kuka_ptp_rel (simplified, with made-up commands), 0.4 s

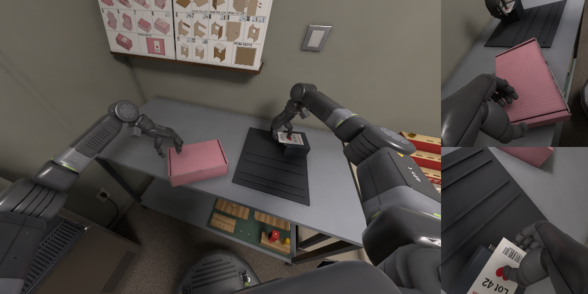R joints 77 47 -69 53 86 -86 -66, 547 -432 890, -15 -41 -90, 30 85 -44, 31, tips 15 24 125, 21 70 125, 4 70 125, -12 71 122, -28 72 109. L joints 68 29 -58 75 89 -80 -33, 526 98 917, -17 3 -98, -27 96 8, 45, tips 15 -17 124, 21 -77 125, 4 -77 125, -13 -78 121, -28 -80 109. Torso joints 291. Base. Head -12 44. Camera 94 -18 1381, 67 -15 -73, -21 -98 1

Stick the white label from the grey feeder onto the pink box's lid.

R: PTP_REL {A1 0.42, A2 0.12, A3 0.14, A4 0.37, A5 -0.03, A6 -0.56, A7 0.32}
R: GRIP(20.4)
R: SET_thumb({thumb_x -0.1, thumb_y 5.4, thumb_z 0.0})
R: SET_index({index_x 0.0, index_y -4.1, index_z 0.0})
R: SET_middle({middle_x 0.3, middle_y -5.6, middle_z -0.2})
R: SET_ring({ring_x 0.0, ring_y -6.8, ring_z 0.0})
R: SET_little({little_x 0.3, little_y -3.7, little_z 0.0})
L: GRIP(45.4)
